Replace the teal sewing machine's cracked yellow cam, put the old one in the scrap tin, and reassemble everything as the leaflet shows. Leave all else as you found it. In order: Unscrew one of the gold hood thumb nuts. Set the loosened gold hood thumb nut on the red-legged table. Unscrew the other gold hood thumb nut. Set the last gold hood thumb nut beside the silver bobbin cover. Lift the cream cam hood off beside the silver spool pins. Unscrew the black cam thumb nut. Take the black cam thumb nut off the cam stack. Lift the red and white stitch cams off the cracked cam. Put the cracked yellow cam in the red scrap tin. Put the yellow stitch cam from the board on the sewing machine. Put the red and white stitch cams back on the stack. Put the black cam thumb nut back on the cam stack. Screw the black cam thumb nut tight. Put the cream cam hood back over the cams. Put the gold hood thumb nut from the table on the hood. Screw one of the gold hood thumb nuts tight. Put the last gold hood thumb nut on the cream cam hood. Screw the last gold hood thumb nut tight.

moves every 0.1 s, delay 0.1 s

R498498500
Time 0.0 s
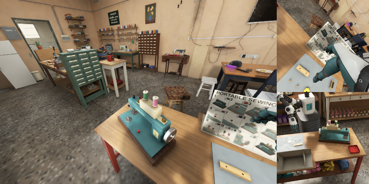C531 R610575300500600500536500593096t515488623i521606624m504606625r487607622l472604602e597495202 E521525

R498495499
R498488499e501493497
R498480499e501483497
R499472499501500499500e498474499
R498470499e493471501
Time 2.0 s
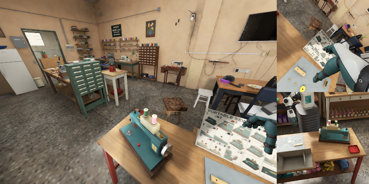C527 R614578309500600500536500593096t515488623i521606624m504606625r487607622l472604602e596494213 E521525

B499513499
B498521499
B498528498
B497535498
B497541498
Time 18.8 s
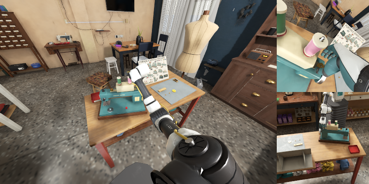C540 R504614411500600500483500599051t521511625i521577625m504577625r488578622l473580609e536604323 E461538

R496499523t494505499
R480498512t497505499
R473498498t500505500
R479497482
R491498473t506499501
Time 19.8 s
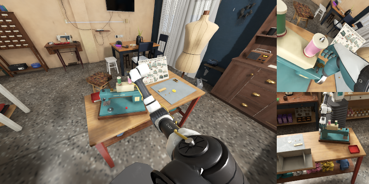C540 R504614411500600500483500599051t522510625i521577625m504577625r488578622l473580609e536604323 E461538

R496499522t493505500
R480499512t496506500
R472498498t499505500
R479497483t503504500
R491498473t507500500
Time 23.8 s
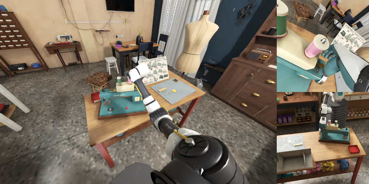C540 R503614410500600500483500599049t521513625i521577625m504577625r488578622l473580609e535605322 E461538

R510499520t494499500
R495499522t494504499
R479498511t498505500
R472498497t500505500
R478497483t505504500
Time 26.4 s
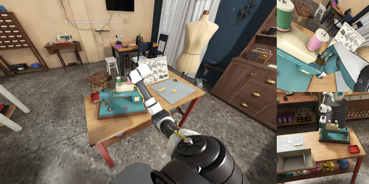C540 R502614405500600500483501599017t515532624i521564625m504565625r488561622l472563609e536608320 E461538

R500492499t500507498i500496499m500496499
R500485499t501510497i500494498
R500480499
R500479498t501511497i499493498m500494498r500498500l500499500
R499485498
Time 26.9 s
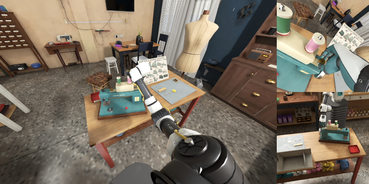C540 R502609405500600500483500599016t515532623i521563625m504565625r488560622l472562609e535606322 E461538

hold
hold
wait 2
R500498498
R503498499
R517500505t500512496l500499500
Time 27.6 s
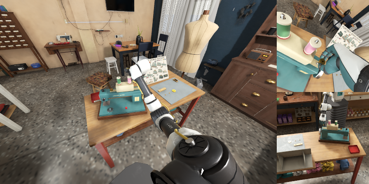C540 R502606405500600500483500599016t516532623i521563625m503564625r488558622l472561609e535604323 E461538

R533504511
R545511508
R548517499
R543524487501500501500i500493498m501494498
R536530479t500514496i500492498m501493498
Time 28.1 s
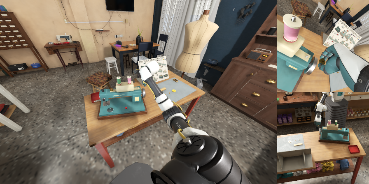C540 R519611408501600500483501599016t515532623i521563625m503564625r488558622l472560609e554602321 E461538

R524537475t500515495i500491497
R515543476t500517494i500490497m500492497
R507549478t500515496i499492498m500493497
R502551481t500511497i499494498
R500553481
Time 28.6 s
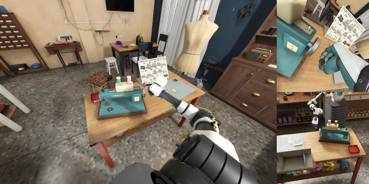C540 R530635397500600500483500599015t514532624i521562625m504564626r488558622l472560609e583598307 E461538

R500552482i500494498
R500546483500499500500m501494498
R500538486
R500527490
R499518494
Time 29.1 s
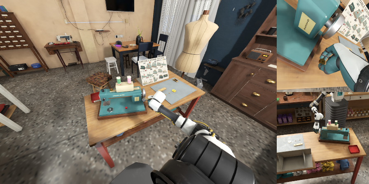C540 R531657389500600500482500598016t514532624i521562625m504564626r488558622l472560609e580609297 E461538

R499513497
R499512498
R499506499
R499501499
hold
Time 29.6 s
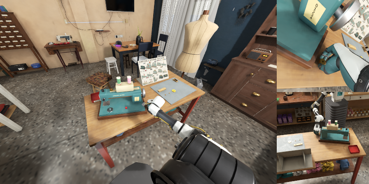C540 R531665388500600500482500598016t514532624i521562625m504564626r488558622l472560609e577614294 E461538

hold
Rt501507498i500497499m500496498
Rt500501500i500499500m500499500
Rt500498500i500502500m500502500r500502500l500502500
Rt500496500i500504500m500504500r500505500l500504500
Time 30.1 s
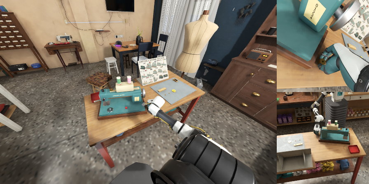C540 R531665388500600500482500598017t514531624i521563625m504564625r488558622l472560609e577614294 E461538

Rt500494500i500506500m500505500r500510500l500509500
Rt500494500i500506500m500505500r500510500l500510500
Rt501494500i500503500
Rt501495500
R500490498t501488500i500508501m500510500r500508500l500509500
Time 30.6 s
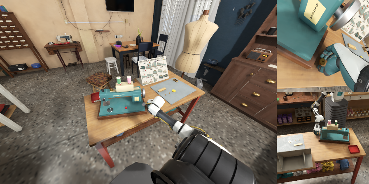C540 R531665388500600500483500598030t515525624i521569625m504570625r488569622l472571609e577614294 E461538

R499473496t500492501m500511500r500508500
R497457491501499499500t500495500m500507500
R494449484501497498500m500501500
R486450480500496498500t500501500m500498500
R473453482500495497500m500498500
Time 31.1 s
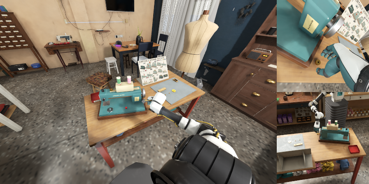C540 R529648383501600502480499598047t515516624i521577626m504579625r488578622l472580609e589598299 E461538

R463458487501494497500
R456462491501494497500
R454464493501495497500
R453464493500495497500
R453464493501495497500
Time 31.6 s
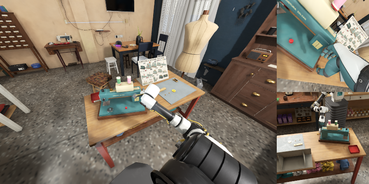C540 R510628378506600504471498596046t515516624i521577626m504577625r488578622l472580609e561618302 E461538

R454464493501495498500
R454464492501495498500
R455464492501495497500
R454465492501495497500
R455465492501495497500
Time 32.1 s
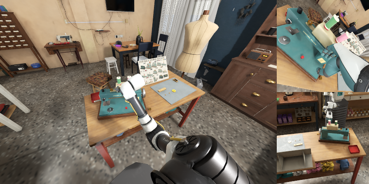C540 R487610375509599506463498593046t515516624i521577626m504577625r488578622l472580609e516619304 E461538

R455464492501495497500
R455464492501495497500
R454467496501495498500
R453473503502494497500
R457487514502493497500
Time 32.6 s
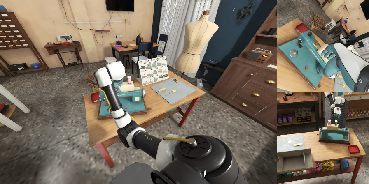C540 R467595372513599508455499589046t515516624i521577626m504577625r488578622l472580609e491608303 E461538

R466507527501494497500
R477524537501495498500
R485533541501495498500
R490533538502495499500
R492529531502496499500
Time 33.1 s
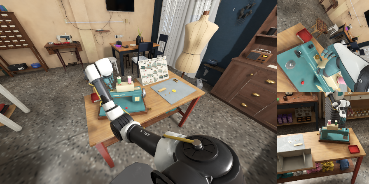C540 R450601389518598511445501584046t515516624i521577626m504577625r488578622l472580609e487598308 E461538

R494526523
R496525513
R498522507
R500512502
hold
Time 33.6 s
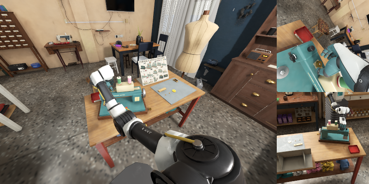C540 R448614398519597513443500582046t515516624i521577626m504577625r488578622l472580609e489599310 E461538

hold
hold
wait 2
R500498499500499500500
hold
R500498499
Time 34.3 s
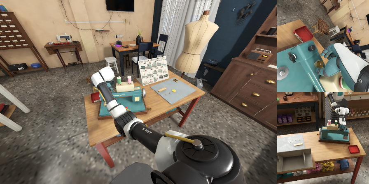C540 R448615398518597513443500582046t515516624i521577626m504577625r488578622l472580609e489599310 E461538

hold
hold
R493498494500501500500
R487498492
R484498498
R488497506
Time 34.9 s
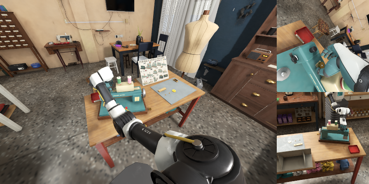C540 R445615397519597513443500582045t515516624i521576626m504577625r488578622l472580609e486597309 E461538

R498499506
R509499502i500502500
R516498503501500500500t499503500
R517498507t497503500
R515498512t494503500
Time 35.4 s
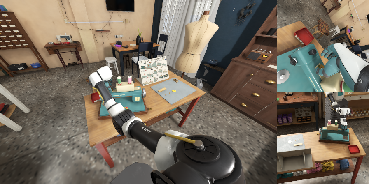C540 R446614400518598513443500582049t521513625i521578626m504577625r488578622l472580609e489597311 E461538

R509499516t492506499
R497498519t494508499
R484498516
R477497502t501500500
R477497486t502498500
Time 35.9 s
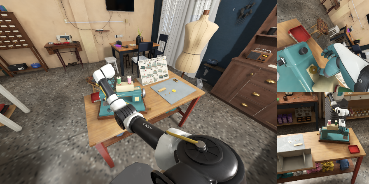C540 R446615407519597513443500582044t512518624i521578626m504577625r488578622l472580609e488590315 E461538

R488497476
R504499475t502498501
R517499483
R524500494t500492501
R523499509t497492500
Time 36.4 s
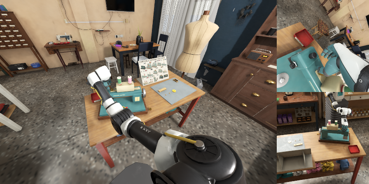C540 R443614399518597513443499582041t518522624i521578626m504577625r488578622l472580609e487596310 E461538

R517499520t493493500
R503499525t491499500
R487498521t493505500
R477498503t497505500
R476497487t500504500
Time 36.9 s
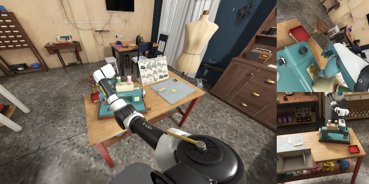C540 R445615407519597513443500582050t512513625i521578626m504577625r488578622l472580609e486589315 E461538

R487498475t503503500
R502499473t506499500
R516500481t506495501i500499500
R524499494t503489501
R524499508t499490501
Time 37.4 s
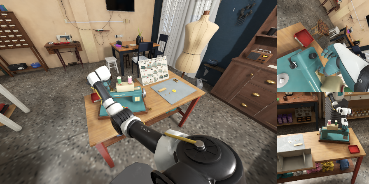C540 R444614399518597513443499582040t520522624i521577626m504577625r488578622l472580609e488597310 E461538

R518500519t494491500
R503500524t491497500
R488498521t491505500
R477498504t495507500
R475497487t499507500
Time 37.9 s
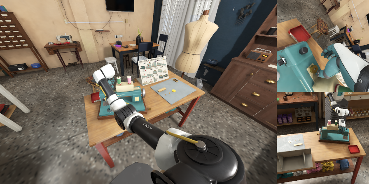C540 R445615408519597513443500582051t513511624i521577626m504577625r488578622l472580609e486589315 E461538

R486497475t502505500
R501498472t506501500
R517500480t507497501
R525501493t504490501
R525500508t500489501
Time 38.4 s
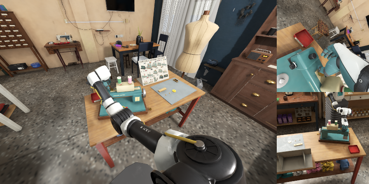C540 R443614399518597514443499582037t517525623i521577626m504577625r488578622l472580609e487595310 E461538

R519500519t494489501
R505501524t490493501
R490500522t489504500
R478498506t492509500
R474497488t497511500
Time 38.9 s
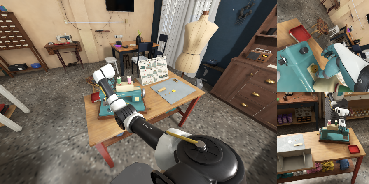C540 R446615407519597513443500582057t514505624i521577626m504577625r488578622l472580609e488591316 E461538

R485498475t501509500
R501499471t507504500
R518500478t508498501
R526500488t506491502
R523500496t501486502
